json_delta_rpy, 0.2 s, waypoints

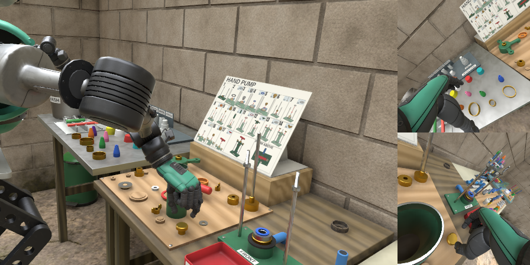R 424 -324 69, 0 -3 -100, 54 -84 3, 22, tips 15 21 124, 15 70 125, 6 44 73, -10 40 65, -21 39 59. L 384 349 241, 0 0 -100, -100 0 0, 96, tips 15 12 123, 21 -106 124, 4 -106 125, -12 -107 122, -28 -104 102. Camera -24 -956 501, 58 77 -27, 81 -59 6

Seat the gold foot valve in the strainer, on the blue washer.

{"right": {"position": {"x": -0.9, "y": 5.6, "z": -14.8}, "rotation": {"roll": 0.2, "pitch": 0.1, "yaw": 0.1}, "grip": 0.24, "thumb": {"thumb_x": -0.1, "thumb_y": 0.3, "thumb_z": -0.1}, "index": {"index_x": -0.5, "index_y": 2.6, "index_z": 0.3}, "middle": {"middle_x": -0.5, "middle_y": 0.0, "middle_z": 1.4}, "ring": {"ring_x": -0.4, "ring_y": 0.0, "ring_z": 1.0}, "little": {"little_x": 0.2, "little_y": 0.3, "little_z": 1.1}}, "left": {"position": {"x": 0.1, "y": 0.0, "z": 0.6}, "rotation": {"roll": 0.0, "pitch": -0.1, "yaw": 0.1}}}
